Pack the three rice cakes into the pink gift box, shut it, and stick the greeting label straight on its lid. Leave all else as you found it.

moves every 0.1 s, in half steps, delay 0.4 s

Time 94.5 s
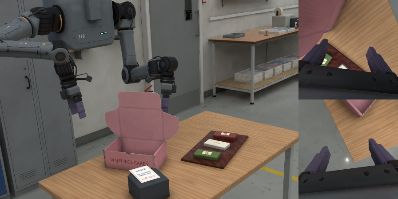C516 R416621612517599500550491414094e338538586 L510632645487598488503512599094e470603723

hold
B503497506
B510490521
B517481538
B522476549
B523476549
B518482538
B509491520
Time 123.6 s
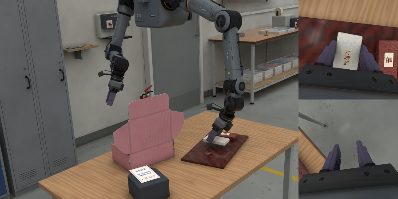C516 R438637701463593491476500597040e440583795 L564666640459587529557500582058e586531646

L384478493504418500500
L379488484504424495500
L379492477502430492500
L381494473501434490500e471552495
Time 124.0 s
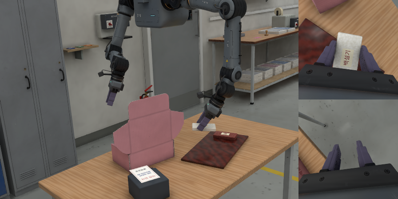C516 R438637701463593491476500597040e440583795 L547653645444583507503494600058e589519645

L382496475501434490500
L382496475501432490500
L388498476501430490500
L406498467500426493500
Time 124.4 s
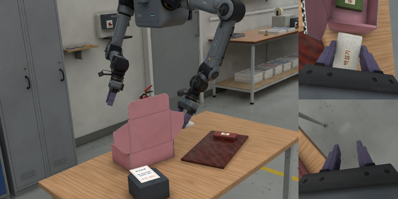C516 R438637701463593491476500597040e440583795 L521650642452584477447492584058e587524645

L426498457500422493500
L454500449498416494500
L479504445498410497500e416618577
L497508443498408497500e412606586
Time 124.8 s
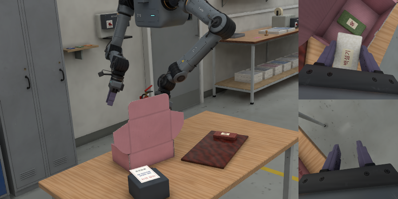C516 R438637701463593491476500597040e440583795 L496649637475587459412497547058e576541645

L505510447498410497500
L504510469500438496500
L505506492501476497500
L507504500
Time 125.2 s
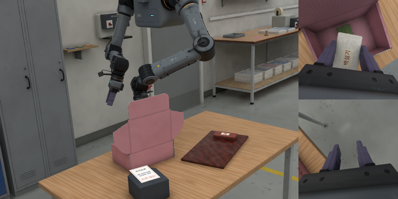C516 R438637701463593491476500597040e440583795 L483649626506587452401499486058e557565655

hold
L502504499
L502526496
L508558490
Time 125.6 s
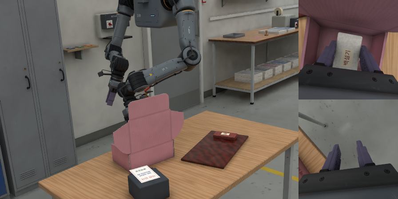C516 R438636701463593491476500597040e440583795 L483650618528587459417500444058e543576666

L511574488
L510574486
L509566487
L507552489501502502518
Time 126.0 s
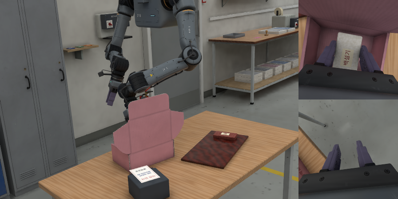C516 R438637701463593491476500597040e440583795 L484653618528587459417500444058e543575664

L506530494
L502510499
L500502500
hold
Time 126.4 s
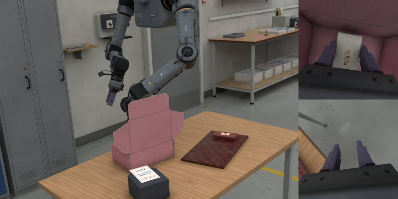C516 R438637701463593491476500597040e440583795 L487668615529586459417501444058e539572660

hold
hold
hold
L496460505500498500500
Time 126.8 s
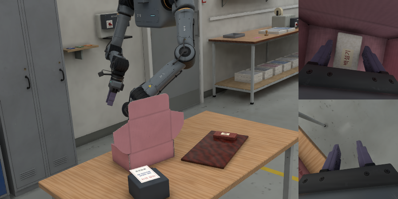C516 R438637701463593491476500597040e440583795 L487672614528587459417500444076e537572660

L493422511499500498510
L498414523500506500500
L510426539501514502500
L546454547505532504500
L581482553508550505500
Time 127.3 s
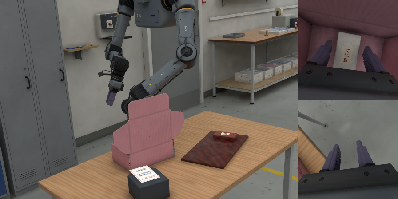C516 R438637701463593491476500597040e440583795 L486666615528587459417500444076e539572660

L598498558510558505500
L599502563510560505500
L595500561510562508500
L594496554508562509500
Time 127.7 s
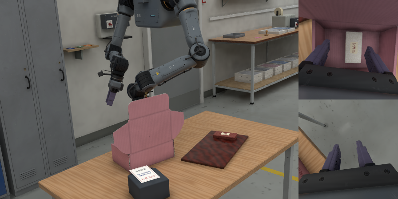C516 R438637702463593491476500597040e440584795 L492653624518588457408499460086e554572662

L592488541504566510500
L588480530499570513500
L586474524495574515500
L592472522492580517500
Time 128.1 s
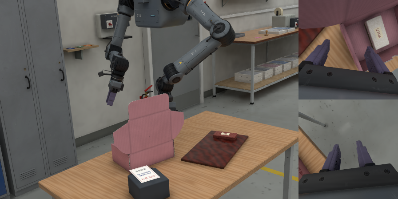C516 R438637701463593491476500597040e440583795 L513653636494591459400495504086e580546650

L598470523492584517500
L601472526491586515500
L604482529490586514500
L608498536489584509500
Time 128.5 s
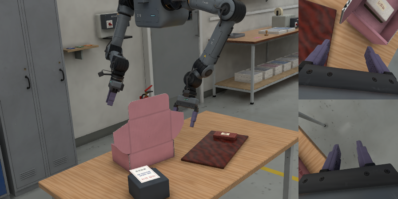C516 R438637701463593491476500597040e440583795 L532649643467589469417488554086e589522645

L612514538488582503500
L612530538486578497500
L612540538487576494500
L613542540487574494500
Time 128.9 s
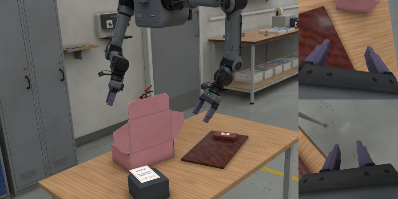C516 R438637701463593491476500597040e440583795 L554644649445583493468487594086e590512644

L590534530488558496500
L546516516493530497500
hold
L498500497
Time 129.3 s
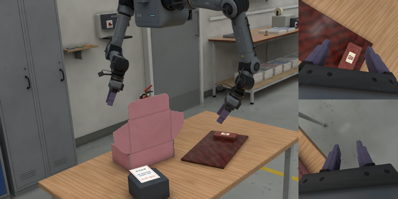C516 R438637701463593491476500597040e440583795 L579651657449585517527497596086e592517647

hold
L495514503
L484544508499500498500
L473566513
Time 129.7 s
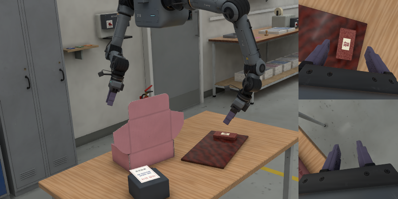C516 R438637701463593491476500597040e440583795 L588654661455586523546500589086e594521649

L471572514501500497500
L476564511
L481550507
L487534506500498500468
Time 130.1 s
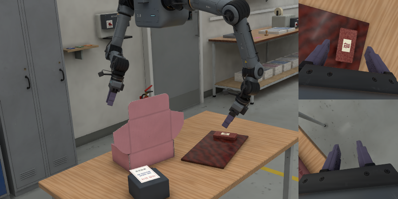C516 R438637701463593491476500597040e440583795 L586661661455586523546500589086e594524650

L492516503
L498504501499500498500
hold
L502500499
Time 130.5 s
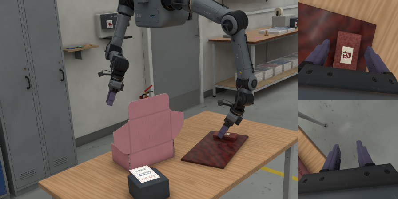C516 R438637701463593491476500597040e440583795 L581673664456587523545499589086e594536655

hold
hold
L500500500500500500493
hold
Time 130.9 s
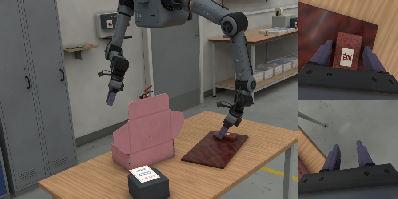C516 R438637701463593491476500597040e440583795 L580674664456587522545500589067e594538655

hold
L498464501501498502500
L490432499501492502500
L466434488500464500500
L437454483502436499500
L412470477504424500500
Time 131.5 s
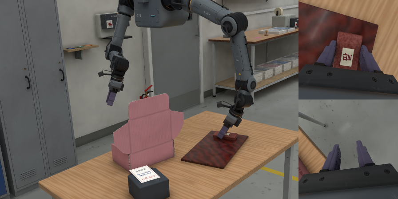C516 R438637701463593491476500597040e440583795 L580674664456587522545500589058e594538655

L398478463503422501500
L392482452500430500500
L394484451498440501500
L394484451498444501500
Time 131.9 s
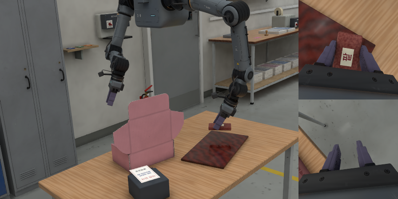C516 R438637701463593491476500597040e440583795 L570661662452587508513498599058e594526651

L394484451498444501500
L394484451498444501500
L395484453500446500500
L396484452500446500500
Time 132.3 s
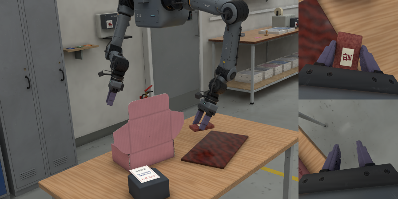C516 R438637701463593491476500597040e440583795 L547658651454587483462498593058e593524649

L396484452498446501500
L396484455497446499500
L397486454499444498500
L401486452500436500500
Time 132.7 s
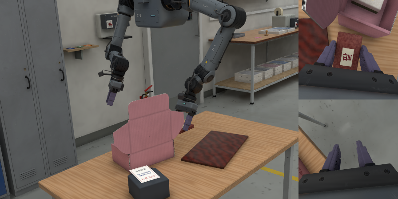C516 R438637701463593491476500597040e440583795 L523654641465587465427498569058e590529648

L407488450500428500500e426624551
L429492455500422500500e413632576
L453498463502416499500
L469504470501414497500
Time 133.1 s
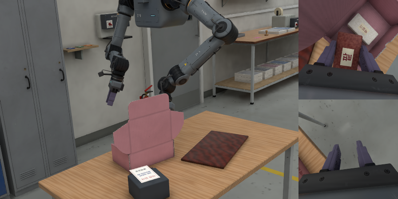C516 R438637701463593491476500597040e440583795 L501651630483586452405499532058e583545651

L475506476501420497500
L485504488502450499500
hold
hold
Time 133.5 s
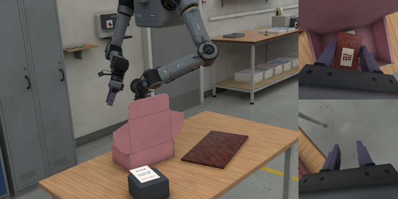C516 R438637701463593491476500597040e440583795 L487650621513586451404499472058e564571665

hold
L503526493
L508552486
L511562484
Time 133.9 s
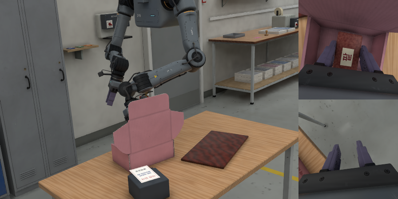C516 R438637701463593491476500597040e440583795 L484650619528587458417500444058e549579672

L509558485
L507548489
L505536492500500500518
L502518496
